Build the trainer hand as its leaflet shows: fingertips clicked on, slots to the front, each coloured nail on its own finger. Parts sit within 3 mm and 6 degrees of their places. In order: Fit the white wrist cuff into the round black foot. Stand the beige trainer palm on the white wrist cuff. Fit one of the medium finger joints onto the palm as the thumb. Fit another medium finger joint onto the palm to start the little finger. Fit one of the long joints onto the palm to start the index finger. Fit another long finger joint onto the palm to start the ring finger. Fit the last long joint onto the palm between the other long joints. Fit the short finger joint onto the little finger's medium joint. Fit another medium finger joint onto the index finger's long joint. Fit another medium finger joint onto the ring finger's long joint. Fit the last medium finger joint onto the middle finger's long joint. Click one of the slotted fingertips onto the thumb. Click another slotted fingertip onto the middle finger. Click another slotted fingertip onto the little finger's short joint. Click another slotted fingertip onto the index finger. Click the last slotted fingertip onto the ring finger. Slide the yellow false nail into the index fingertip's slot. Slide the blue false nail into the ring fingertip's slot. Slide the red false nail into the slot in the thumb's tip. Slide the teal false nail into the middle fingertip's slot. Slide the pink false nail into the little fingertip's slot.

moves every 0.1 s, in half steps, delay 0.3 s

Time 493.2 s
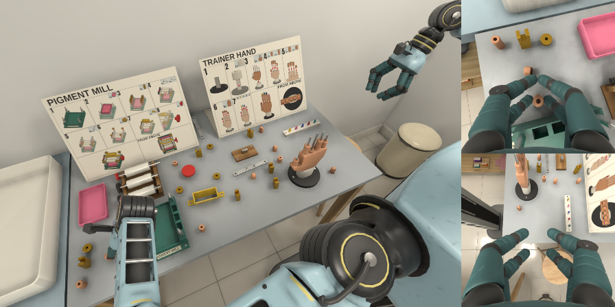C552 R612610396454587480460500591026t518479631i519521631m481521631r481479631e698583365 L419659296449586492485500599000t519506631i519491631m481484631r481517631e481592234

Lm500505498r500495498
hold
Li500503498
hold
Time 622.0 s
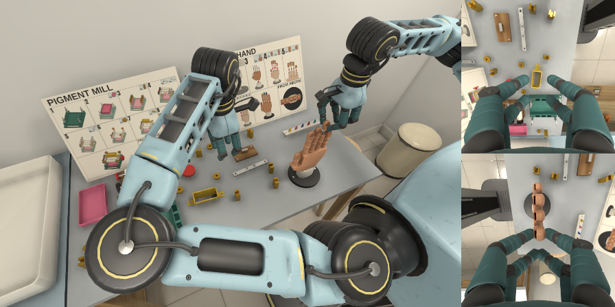C552 R568608361500600502460498592011t518489630i519515631m481505630r481495630e639568386 L494610342501600500539500408025t518521631i519479631m481479631r481521631e472571270

hold
hold
R502506499
R502514499498500501500
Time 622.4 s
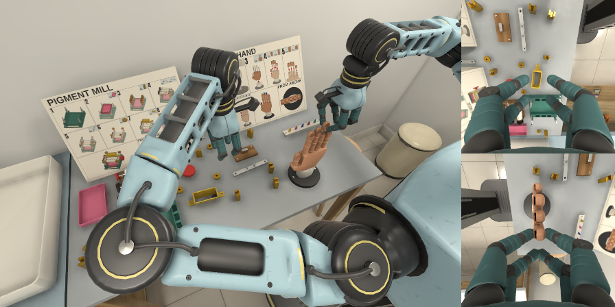C552 R568609361499600502460497592011t518489630i519515631m481505630r481495630e639568386 L494610342501600500539500408025t518521631i519479631m481479631r481521631e472571270

R502518499
R502518499
R502516499
R502518499
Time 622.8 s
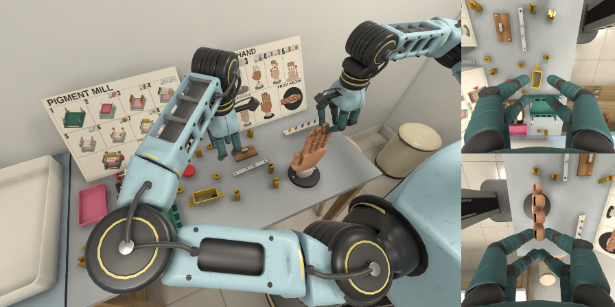C552 R568610361499600502460498592011t518489630i519515631m481505630r481495630e639569386 L494610342501600500539500408025t518521631i519479631m481479631r481521631e472571270

R502520499
R503522500t500517492i500469482
hold
R502514499
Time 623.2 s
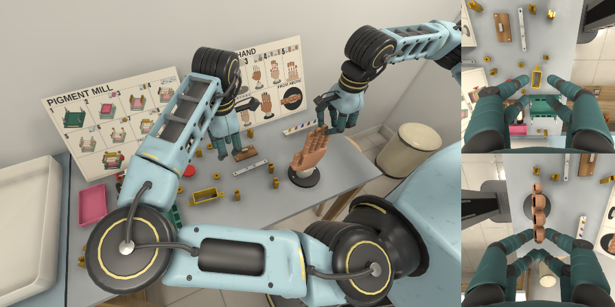C552 R568612361498600502460497592010t518489629i519515631m481505630r481495630e639570387 L495610342501600500539500408025t518521631i519479631m481479631r481521631e472571270

hold
hold
R502504499
R502498499
R502494499
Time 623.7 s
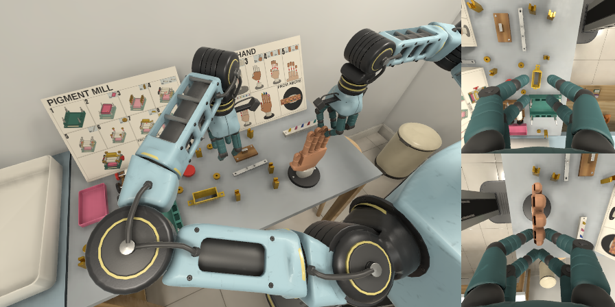C552 R568613361497600502460497592010t518488630i519515630m481505630r481495630e640571387 L495610342501600500539500408025t518521631i519479631m481479631r481521631e472571270

R502490499
R503490498
hold
hold
hold
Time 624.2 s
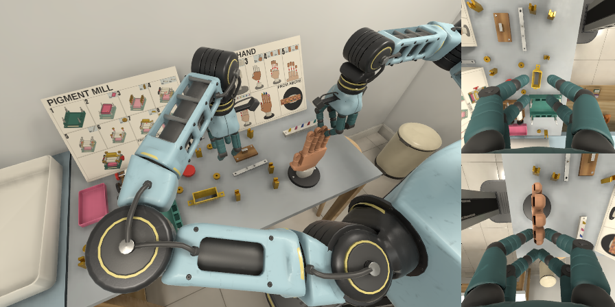C552 R567613361498600502460498592011t518488630i519515630m481505630r481495630e639570387 L494610342501600500539500408025t518521631i519479631m481479631r481521631e472571270

hold
R503500500
R502504499t500514494i500476488m500479487r500521487
Rt500505498i500492497m500492496r500507496
Rt500499500i500501500m500501500r500499500
Rt500497500i500503500m500503500r500497500
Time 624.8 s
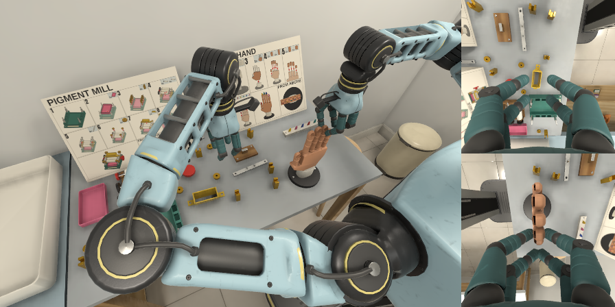C552 R568612361499600502460498592011t518488630i519515630m481505630r481495630e639570387 L494610342501600500539500408025t518521631i519479631m481479631r481521631e472571270

Rt500495500i500504500m500505500r500496500
Rt500491500i500508500m500513500r500488500
Rt500494501r500488501
Rt500497501i500502501
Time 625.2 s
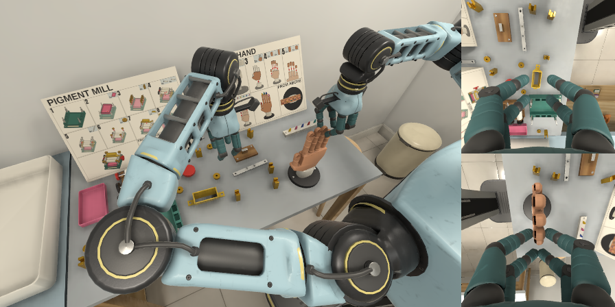C552 R567613361499600502460498592015t518486630i519517631m481507630r481493630e639570387 L494610342501600500539500408025t518521631i519479631m481479631r481521631e472571270

R504498499i500498500r500495500
R504482499m500502500
R502462503i500498500e499480496
R494444522m500501501r500499500e497472492
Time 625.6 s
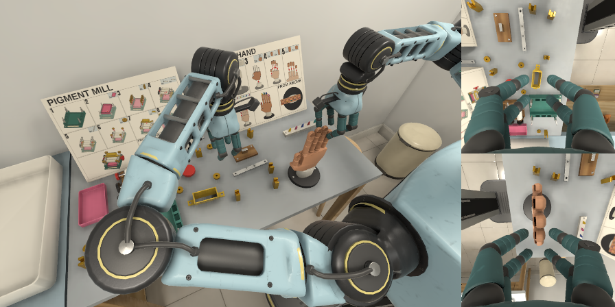C552 R567613361499600502460498592029t518479631i519524631m481518630r481483631e639570387 L494610342501600500539500408025t518521631i519479631m481479631r481521631e472571270

R485440545
R476472570
R469518587t500505500i500495500m500495500r500504500
R469562593499500498500
